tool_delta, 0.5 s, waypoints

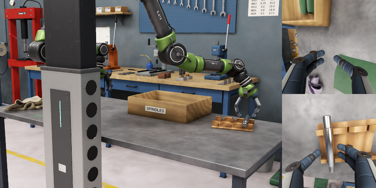R 515 393 1674, 0 100 0, -93 0 36, 42, tips 0 -30 146, 12 29 146, -12 29 147. L -194 323 1953, 29 88 38, -53 48 -70, 23, tips 0 20 146, 12 -19 147, -12 -20 146. Base. Camera 458, 0 17 99, 100 0 0

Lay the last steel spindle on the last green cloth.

R500500527500500500501t500500500i500500500m500500500 L500500500500500500501t500500500i500500500m500500501 B500500500
